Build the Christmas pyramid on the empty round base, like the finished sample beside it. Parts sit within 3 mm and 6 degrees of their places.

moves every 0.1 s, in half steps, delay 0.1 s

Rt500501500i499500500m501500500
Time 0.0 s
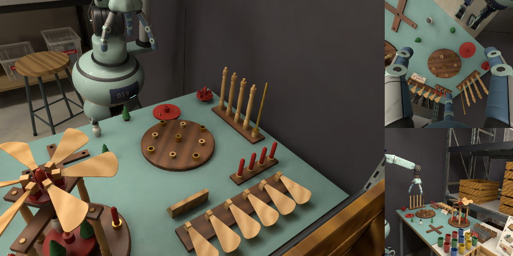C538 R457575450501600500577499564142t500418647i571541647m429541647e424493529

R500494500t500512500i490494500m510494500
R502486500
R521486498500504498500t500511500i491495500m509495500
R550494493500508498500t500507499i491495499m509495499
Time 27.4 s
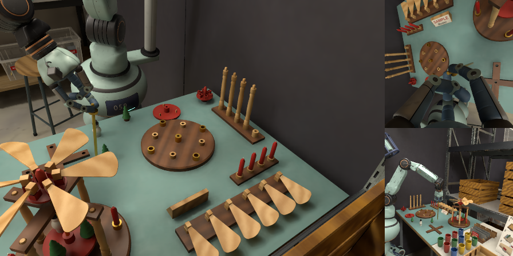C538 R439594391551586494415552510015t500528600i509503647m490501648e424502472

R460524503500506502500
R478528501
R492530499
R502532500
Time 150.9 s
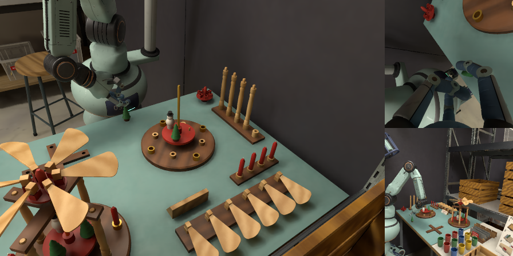C538 R444631462558566548449575458036t500529602i522512647m478512647e421508461

R494548496
R496550498
R498544500
R500534500
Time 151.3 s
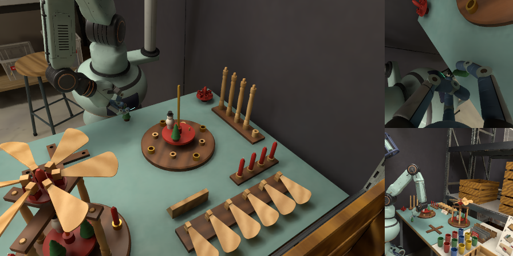C538 R443640461557566548449575458036t500528602i522512647m478512647e419514453

R500524500
R500514500
R500508500
R500504500
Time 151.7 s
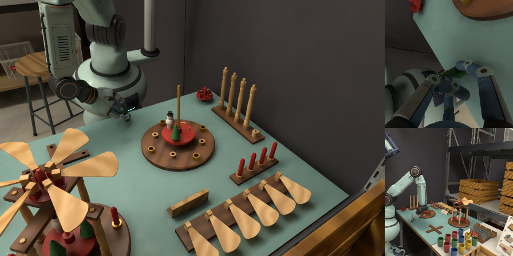C538 R443645461557567548449575458036t500529602i522512647m478512647e418519448

hold
hold
Ri493496500m507496500
hold
hold
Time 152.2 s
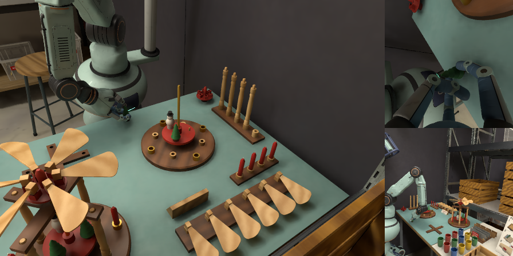C538 R443646461557567548448574458035t500529602i521512647m479512647e418519447

Ri494498499m506497499
Ri492498497m508497497
Ri489497495m511497496
Ri487497493m513498494
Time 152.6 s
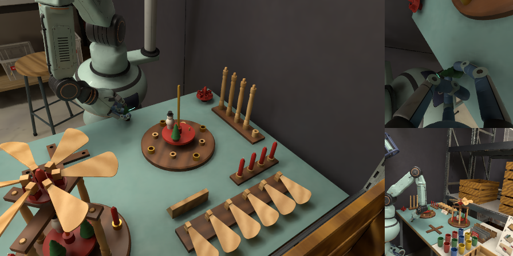C538 R443646461557567548448574458029t500528602i518509648m482508648e418519447

Ri486498493m515498493
Ri485498492m517499492
hold
hold
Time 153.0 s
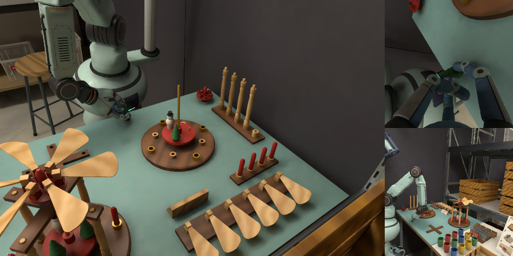C538 R443646461557567548448574458028t500529602i517508646m483508647e418519447

hold
R500488500
R502476500
R510474501494494502500
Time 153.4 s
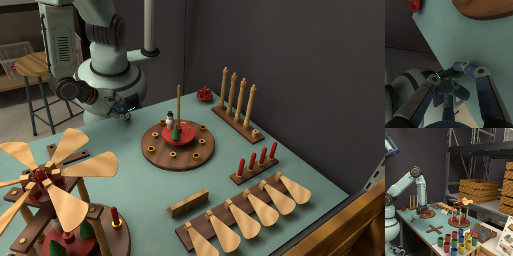C538 R443645461557567548448574458028t500528602i517508646m484508646e419518448

R520478499488486501500
R536480498480476503500
R550480499474466506500
R562480500469456508500
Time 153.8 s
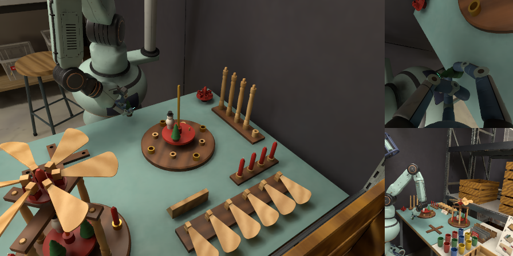C538 R447640461551572547452569446028t500529602i517508646m484508646e425512456

R568480498467450508500
R568482498471448508500
R568482498475444510500
R568484496479444511500
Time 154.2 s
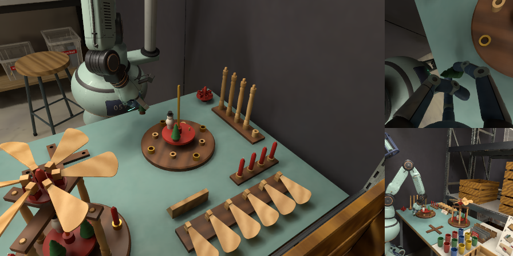C538 R461636461529585544473551418028t500528602i517508646m484508646e436504471

R568484496481444511500
R566484498487442511500
R568482498491440513500
R570484496495442514500
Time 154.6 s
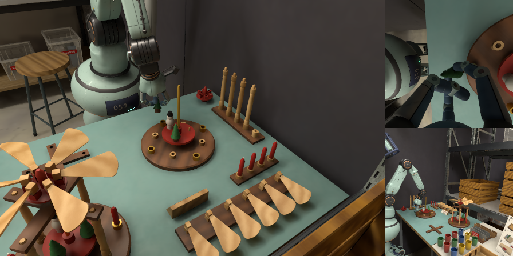C538 R475633460503592539508538408028t500528602i517508646m484508646e445503477

R568484494497442514500
R565486490501442514500
R561486484507442516500
R556486474511444519500
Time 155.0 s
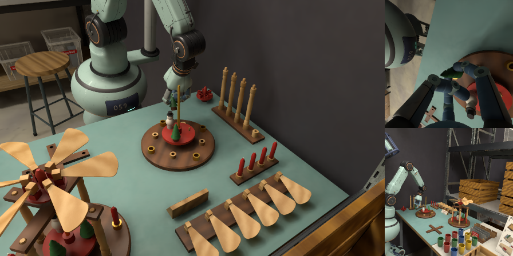C538 R489629459477592532544539419028t500529602i517508646m484508646e457508476

R552486463513444519500
R543486449517444521500
R532486436519448521500
R523488425521454521500
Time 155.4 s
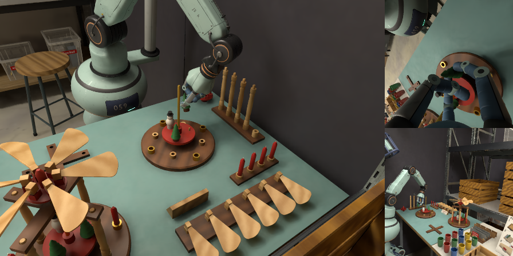C538 R499626451452584525566554448028t500528602i517508646m484508646e471519472

R513492423521460519500
R508496434519468517500
R505498448515476513500
R502502462511484509500
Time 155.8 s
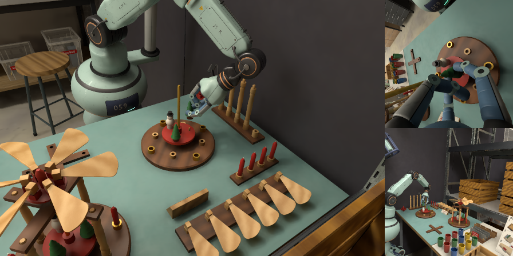C538 R503624436434572519569569478028t500529602i517508646m484508646e481533465

R502508476506490506500
R501514488502494504500
R500518496
R500514500
